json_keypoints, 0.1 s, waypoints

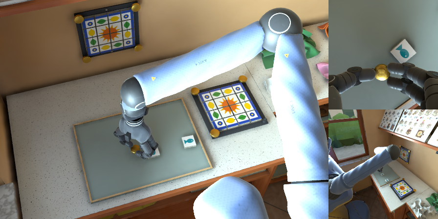R 644 72 52, 1 1 -100, -74 -68 -1, 21, tips 0 -26 159, 15 17 160, -15 18 160. Base. Camera -117 233 1358, 55 -19 -81, -31 -95 1
{"arm": {"points": [642.9, 70.8, 171.7, 658.7, 85.6, 51.9, 628.6, 58.1, 51.5], "thumb": [0.0, -26.0, 159.2], "index": [15.2, 16.5, 160.1], "middle": [-15.2, 18.2, 160.4]}, "base": [0.0, 0.0, 0.000]}

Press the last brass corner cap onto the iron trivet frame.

{"arm": {"points": [643.2, 20.3, 173.5, 652.8, 29.4, 53.6, 633.7, 11.6, 53.5], "thumb": [0.0, -17.0, 155.0], "index": [15.2, 9.7, 157.0], "middle": [-15.2, 10.4, 156.6]}}
